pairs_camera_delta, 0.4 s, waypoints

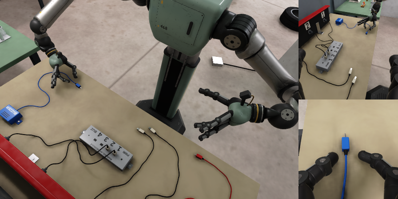R -433 -119 1022, 55 81 22, -58 55 -60, 30, tips 0 -24 144, 23 103 129, 0 23 146, -23 102 129. L 174 26 616, -95 -10 28, 26 -74 62, 126, tips 0 76 145, 23 -103 129, 0 -74 147, -23 -103 129. Base. Camera 853, 12 -57 -81

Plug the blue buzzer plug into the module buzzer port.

R: position x=+17 y=+18 z=+3 grip=-1 thumb thumb_x=+0 thumb_y=+0 thumb_z=+0 index index_x=+0 index_y=+0 index_z=+0 middle middle_x=+0 middle_y=+0 middle_z=+0 ring ring_x=+0 ring_y=+0 ring_z=+0 | L: position x=+0 y=+0 z=+0 rotation rx=-0.1 ry=-0.1 rz=+0.0 thumb thumb_x=+0 thumb_y=+0 thumb_z=+0 index index_x=+0 index_y=+0 index_z=+0 ring ring_x=+0 ring_y=+0 ring_z=+0 | base forward=+0 left=+0 turn_left=+0.0
